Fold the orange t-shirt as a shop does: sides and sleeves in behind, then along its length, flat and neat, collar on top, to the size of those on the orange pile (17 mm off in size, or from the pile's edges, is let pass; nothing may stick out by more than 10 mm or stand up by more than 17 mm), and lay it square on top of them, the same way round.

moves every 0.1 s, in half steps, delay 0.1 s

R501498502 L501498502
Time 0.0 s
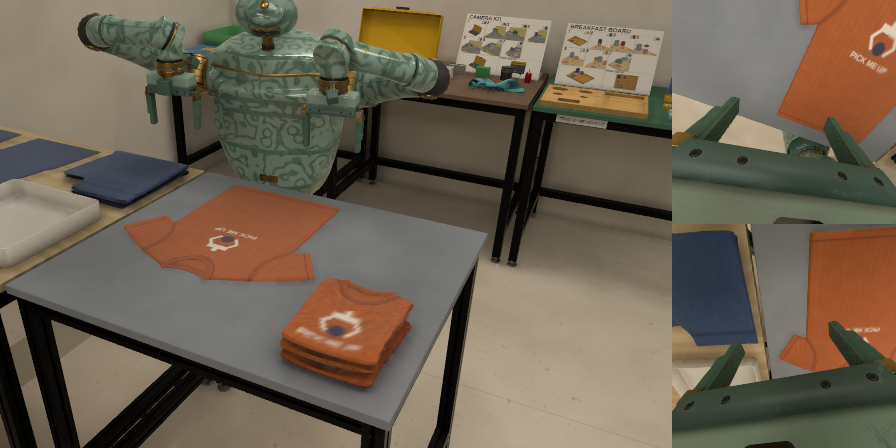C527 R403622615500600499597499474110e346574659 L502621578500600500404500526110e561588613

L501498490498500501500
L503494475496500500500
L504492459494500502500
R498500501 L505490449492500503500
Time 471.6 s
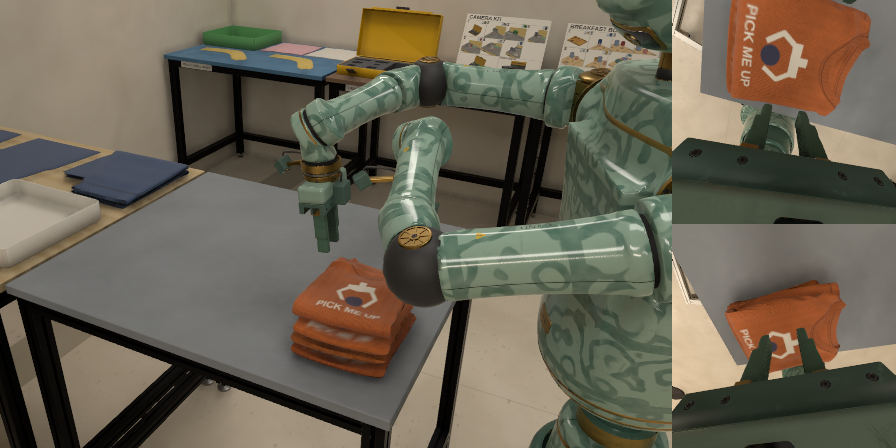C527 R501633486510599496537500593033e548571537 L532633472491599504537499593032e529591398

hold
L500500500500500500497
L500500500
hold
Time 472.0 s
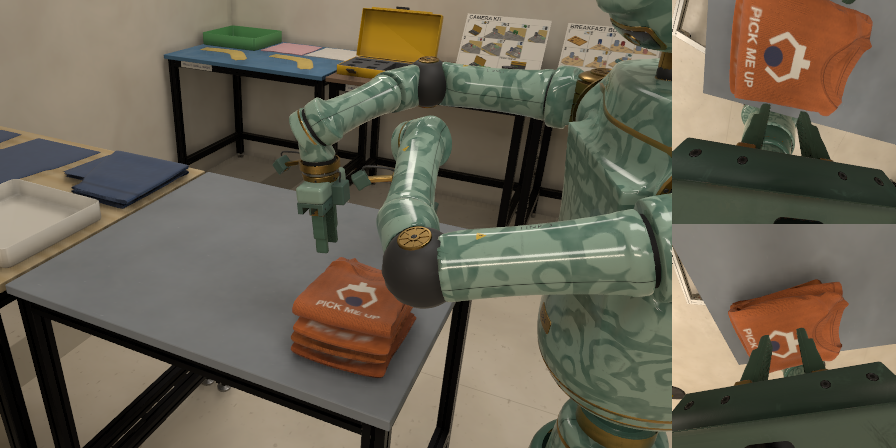C527 R501633485510599496537500593033e548571537 L532633471491599504537499593033e529591397

hold
R497500485504500500500 L496502486502500499500
R492504469508500497504 L490506470503500498500
R489508457509500496500 L487508461506500498505
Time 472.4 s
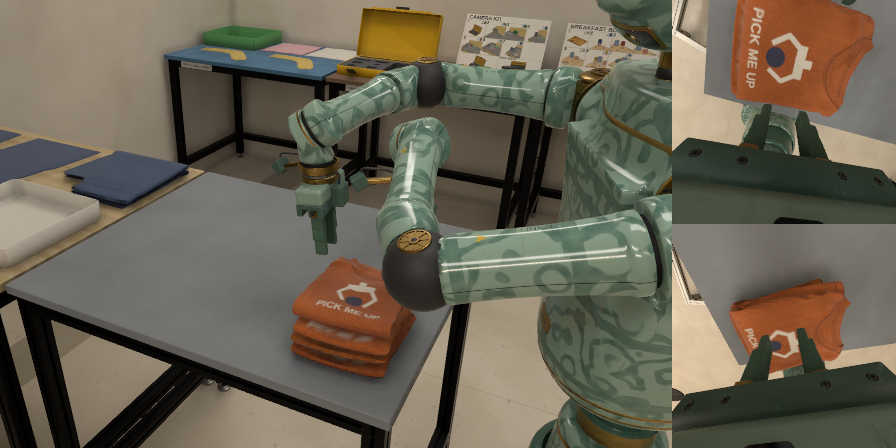C527 R500633483511599498536498593033e547571535 L531633469491599505537498593033e529591396

R490508454511500498500 L485510462508500497503
R489510457511500498500 L486512464508500497500
R490512459512500497500 L488514463508500497500e509532451
R492514462512500497500 L487514465508500497500
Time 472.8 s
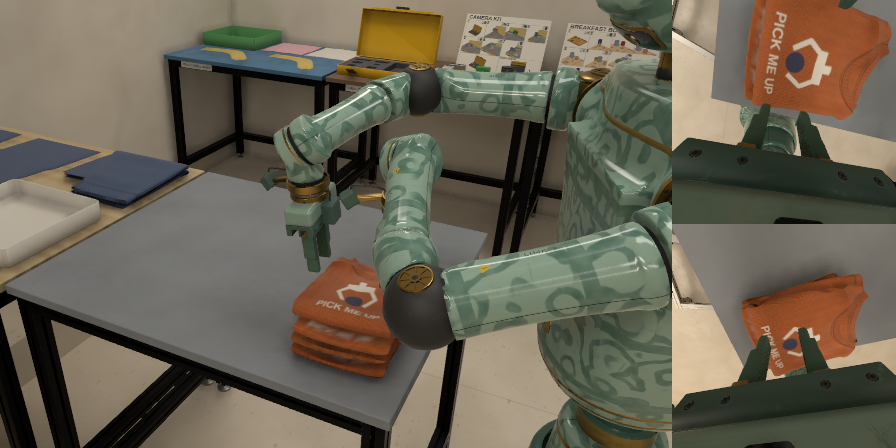C527 R498636474514599506536490593037e542571522 L527636461493599511537492593036e529596385

R492514465512500497500 L488516470509500496500
R493516474514500496503 L492516477509500496500
R494518480512500497500 L494518483508500497500
R496518486506500498496 L495518489
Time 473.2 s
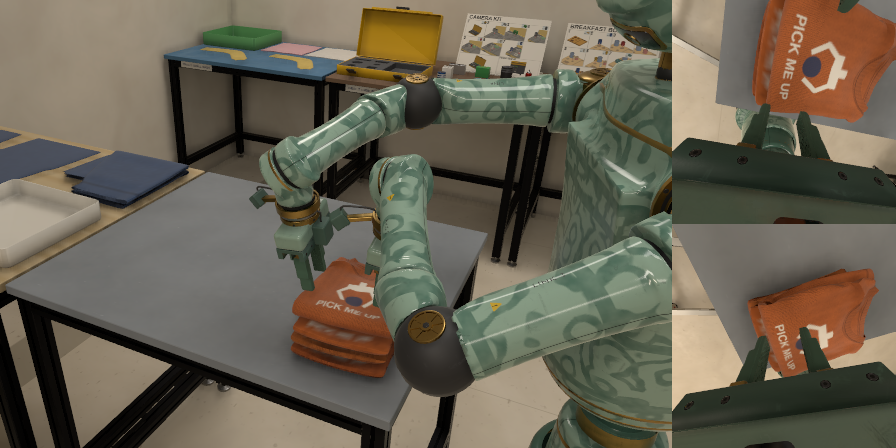C527 R496639467517597516536479591040e539573508 L525640455496598518536484592036e531602375

R497518492 L497518492502500499500
R500518496 L500518496
R500518496 L500518496
R498516497 L500516496
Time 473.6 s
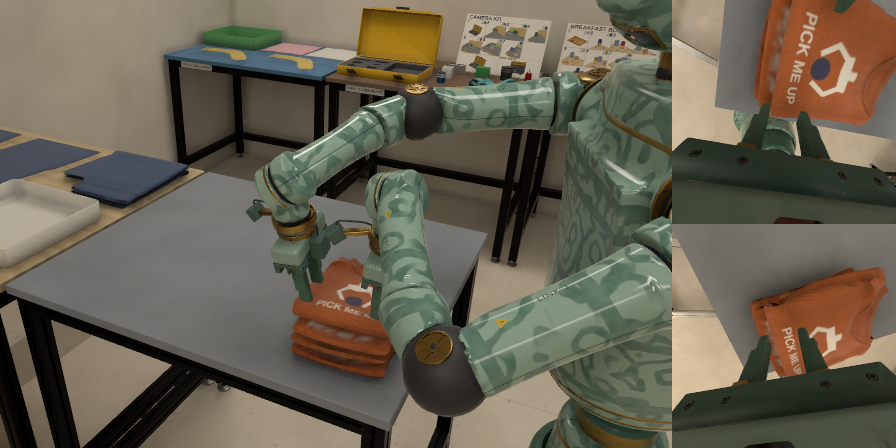C527 R495644465518597517536477591036e539576502 L524644453497598520536483592036e534606372

R499514498 L501514497
R502508499
Re499494498
hold
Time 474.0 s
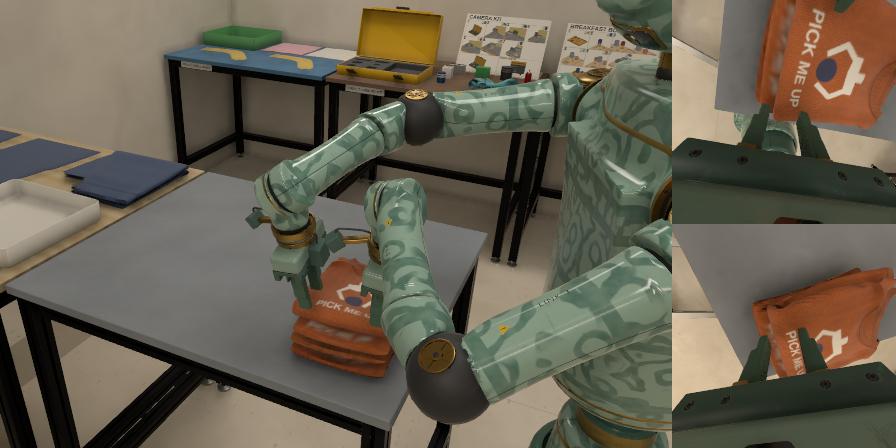C527 R495647465518597517536477591036e539578501 L524646453497598520536483592036e535608371

R500498500
L500500500
R500504500 L500504500
R500508500 L501508502
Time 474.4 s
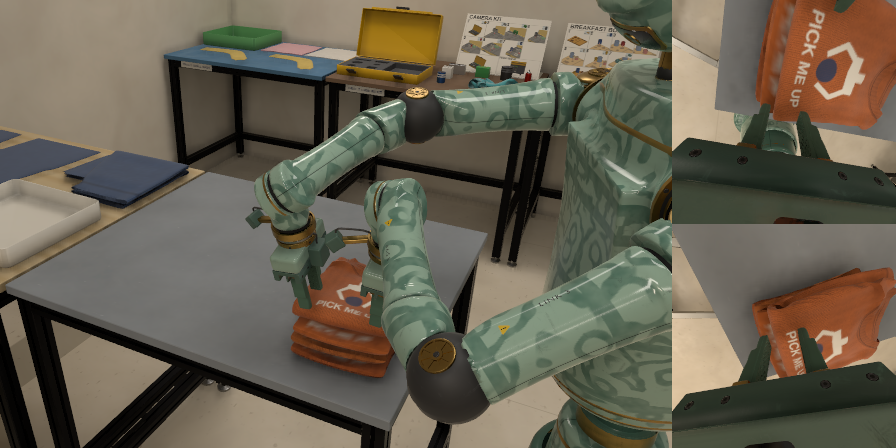C527 R495646465518597517536478591036e539577501 L524646453497598520536483592036e535608371

R501508497 L500510500
R501508497500502500500 L500510500e508514502
R501508497 L500510500e508516502
R499510498 L501512502e506510501
